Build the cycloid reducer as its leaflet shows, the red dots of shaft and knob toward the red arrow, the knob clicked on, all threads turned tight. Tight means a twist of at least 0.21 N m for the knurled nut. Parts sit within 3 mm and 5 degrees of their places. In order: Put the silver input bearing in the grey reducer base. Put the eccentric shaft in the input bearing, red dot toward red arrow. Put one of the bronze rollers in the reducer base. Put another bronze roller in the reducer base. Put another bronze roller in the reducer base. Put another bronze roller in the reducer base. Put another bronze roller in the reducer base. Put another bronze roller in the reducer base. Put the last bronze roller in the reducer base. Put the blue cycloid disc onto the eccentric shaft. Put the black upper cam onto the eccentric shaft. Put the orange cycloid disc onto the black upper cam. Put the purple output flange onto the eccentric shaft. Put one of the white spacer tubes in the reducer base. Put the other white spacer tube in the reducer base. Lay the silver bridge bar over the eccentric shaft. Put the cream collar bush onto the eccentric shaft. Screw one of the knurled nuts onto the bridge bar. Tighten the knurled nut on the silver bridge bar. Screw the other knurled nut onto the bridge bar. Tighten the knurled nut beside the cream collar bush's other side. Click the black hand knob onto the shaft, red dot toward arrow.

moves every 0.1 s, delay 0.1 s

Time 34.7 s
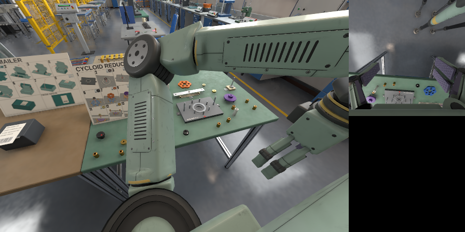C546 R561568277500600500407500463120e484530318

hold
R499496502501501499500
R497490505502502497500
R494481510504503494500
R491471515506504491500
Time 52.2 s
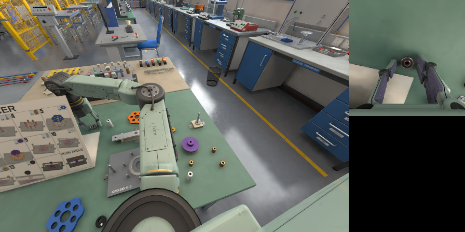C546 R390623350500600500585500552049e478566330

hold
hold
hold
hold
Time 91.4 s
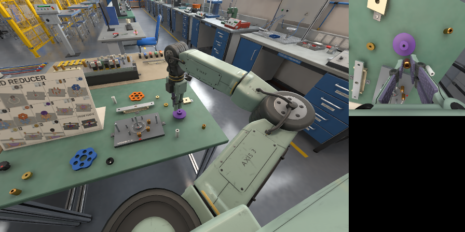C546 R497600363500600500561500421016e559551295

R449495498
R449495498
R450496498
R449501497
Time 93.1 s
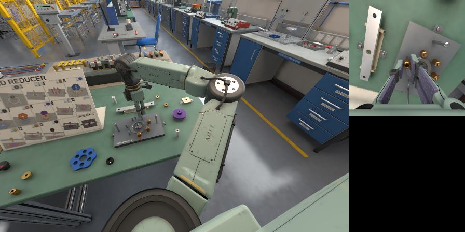C546 R453610361500600500561500421016e532552317

R500505500
R500503500
hold
hold
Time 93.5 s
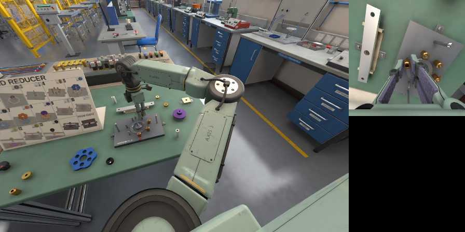C546 R453612361500600500561500421016e533553318

R500506500
R500513500
R500514500
R500511500500500500511
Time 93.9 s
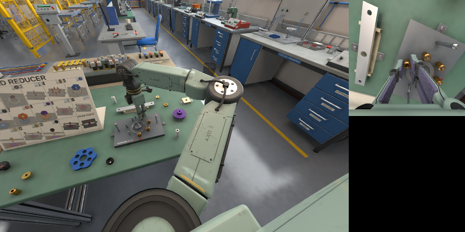C546 R453616361500600500561500421016e533554318

R500506500
hold
hold
hold
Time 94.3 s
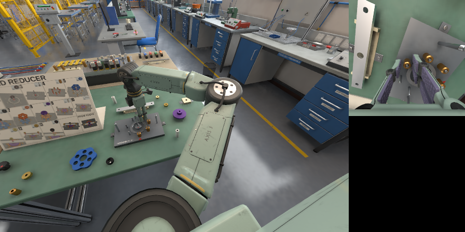C546 R453618361500600500561500421027e533555318

hold
R500489500
R502477500500500500509
R511466499
R521461497
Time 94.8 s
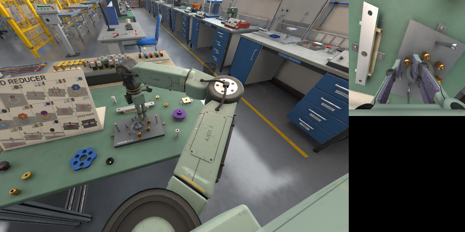C546 R454613361500600500561500421027e533553318

R535468495
R546479493
R550492492
R552498492e536507472
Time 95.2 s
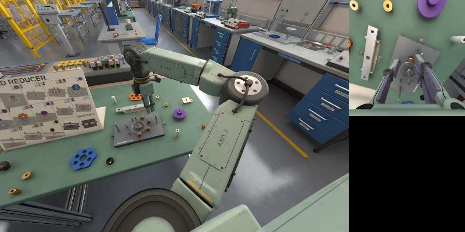C546 R468599359500600500561500421036e543547309

R553503492
R553506492
R552506492
R553506493
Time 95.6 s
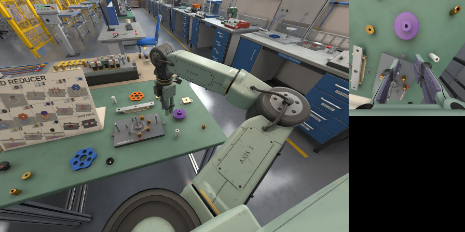C546 R491600355500600500562501421036e558550295

R553507492
R552507492
R553507492
R551507493
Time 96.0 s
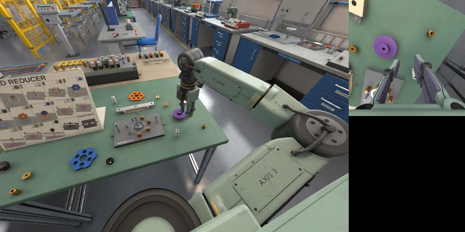C546 R514603351500600500562500421036e569554280

R546511493
R539515494
R522516497
R510515499
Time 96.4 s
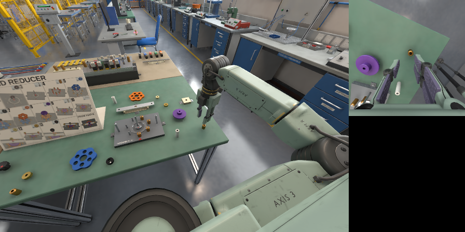C546 R535608348499600500562500421036e575558268

R503509500
R500503500
hold
hold
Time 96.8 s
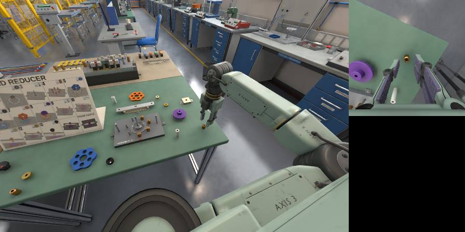C546 R537612348500600500562500421036e576560267

R499506500
R498513499e502509499
R498517499e502512500
R500518500500500500472
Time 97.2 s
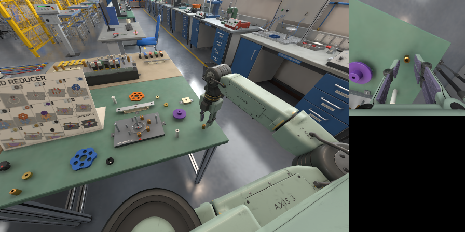C546 R537615348500600500562500421036e576562267

R500515500
R500512500
R500506500
hold
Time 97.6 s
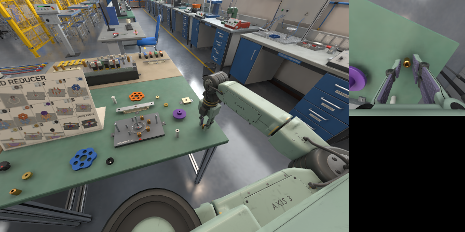C546 R537621348500600500562500421024e577566267

hold
hold
hold
hold
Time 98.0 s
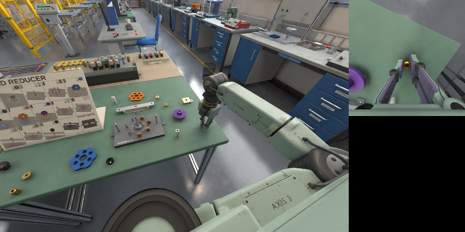C546 R537622348500600500562500421016e577566267

R498489500
R493477501
R480469502
R467467503
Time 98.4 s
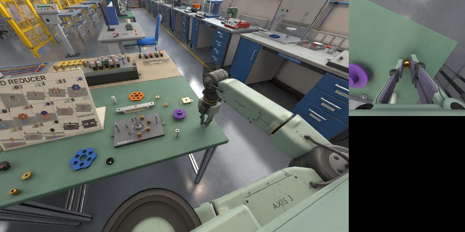C546 R536619348500600500562500421015e576564267

R456473504
R450480505
R448487505
R446489506
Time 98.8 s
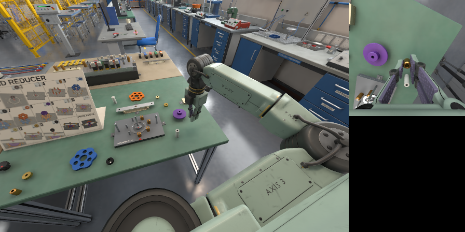C546 R517605350501600500562499421015e570555278

R446491505
R447491505e475493533
R446491505
R446491505
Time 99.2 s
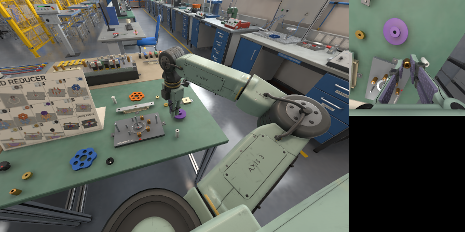C546 R493601352501600500562499421015e560550293

R446491505
R446490505
R446491505
R447493505
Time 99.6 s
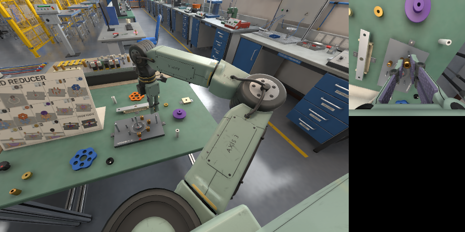C546 R469596355501600499562499421015e545545307

R446499505
R450508505e461504523
R464523504e473512518
R482534502e490516510
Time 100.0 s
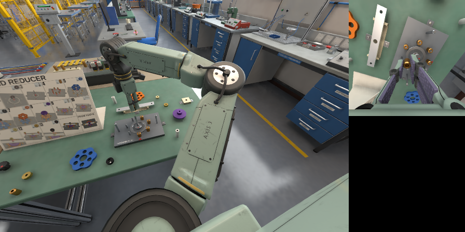C546 R446596357501600499562499421015e526544318

R494531501
R499523500
R501511500
hold
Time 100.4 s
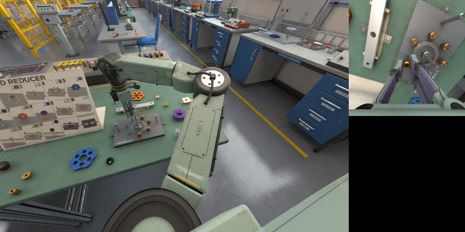C546 R441609357500600500562500421015e523550321

hold
hold
R500502500
R500505500
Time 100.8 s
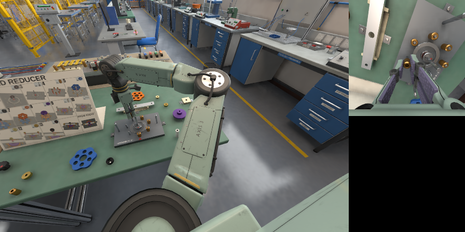C546 R441610358500600500562500421015e524550321

R500506500
R500505500
hold
hold
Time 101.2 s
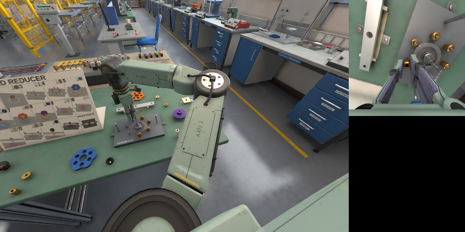C546 R441612358500600500562500421015e524551321

hold
R500506500
R500513500
R500514500
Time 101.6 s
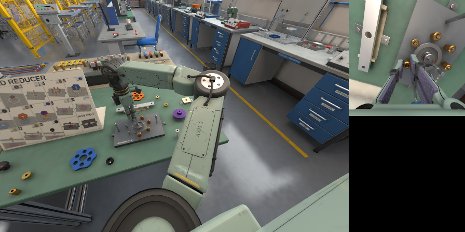C546 R441614358500600500562500421015e524552322

R500511500500500500511
R500506500
hold
hold
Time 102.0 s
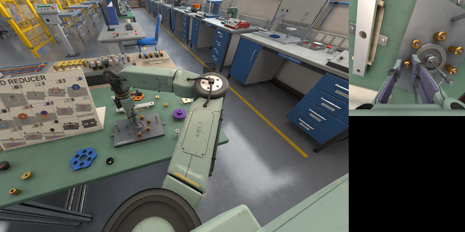C546 R441618358500600500561500421025e524554322

hold
hold
R500489500
R499477498500500500509
R493465492
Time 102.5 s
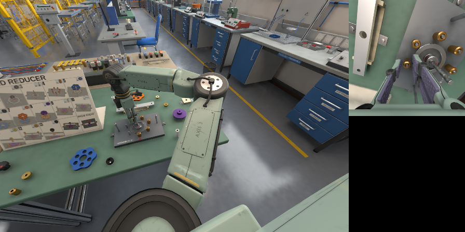C546 R441616357500600500562500421027e524553322

R486461486500499500500
R476468477500497500500
R468479469500496500500
R463488463500495500500e474491505
